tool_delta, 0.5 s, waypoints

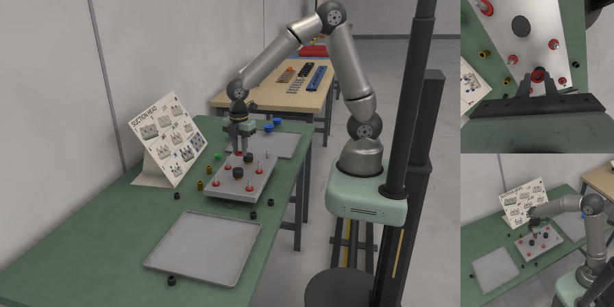R 8 542 1134, -1 100 -1, 83 0 -57, 27. Base. Camera 700, -2 44 90, 100 5 0

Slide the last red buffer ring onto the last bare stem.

R672517522500500500474 B500500500
